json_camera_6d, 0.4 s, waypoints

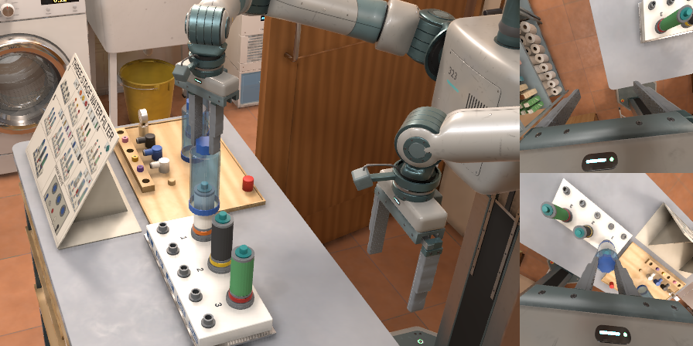R -111 -62 1539, -6 82 57, -78 -39 49, 39. L 217 162 1206, -6 82 57, -34 -55 76, 128. Base. Camera 1110, 6 -82 -57
{"right": {"position": [-0.111, -0.062, 1.539], "rotation": [-0.629, 0.414, -0.658, -0.776, -0.394, 0.493], "gripper": 0.039}, "left": {"position": [0.217, 0.162, 1.206], "rotation": [-0.940, 0.146, -0.308, -0.336, -0.553, 0.763], "gripper": 0.128}, "base": [0.000, 0.000, 0.000]}

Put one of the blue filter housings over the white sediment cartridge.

{"right": {"position": [-0.114, -0.016, 1.571], "rotation": [-0.628, 0.414, -0.659, -0.776, -0.394, 0.493], "gripper": 0.029}, "left": {"position": [0.217, 0.162, 1.206], "rotation": [-0.940, 0.145, -0.309, -0.336, -0.552, 0.763], "gripper": 0.128}, "base": [0.000, 0.000, 0.000]}
